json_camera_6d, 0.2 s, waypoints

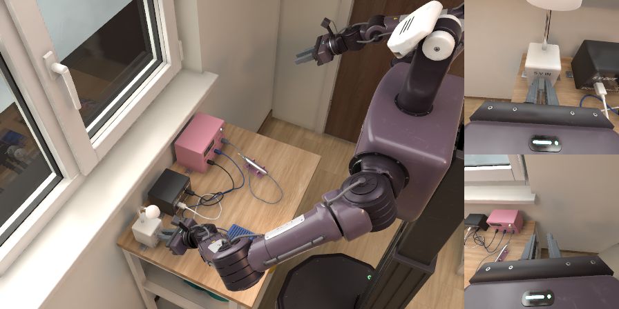R 238 -342 1546, -78 19 60, 29 -74 61, 22. L -222 262 1413, -73 9 67, 44 -69 57, 13. Base. Camera 1309, -1 -64 -77
{"right": {"position": [0.238, -0.342, 1.546], "rotation": [-0.553, -0.647, -0.525, 0.288, -0.739, 0.609], "gripper": 0.022}, "left": {"position": [-0.222, 0.262, 1.413], "rotation": [-0.514, -0.719, -0.468, 0.444, -0.690, 0.572], "gripper": 0.013}, "base": [0.000, 0.000, 0.000]}

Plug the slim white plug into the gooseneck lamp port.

{"right": {"position": [0.238, -0.342, 1.546], "rotation": [-0.553, -0.648, -0.525, 0.288, -0.739, 0.609], "gripper": 0.022}, "left": {"position": [-0.221, 0.262, 1.413], "rotation": [-0.514, -0.719, -0.468, 0.444, -0.690, 0.572], "gripper": 0.028}, "base": [0.000, 0.000, 0.000]}
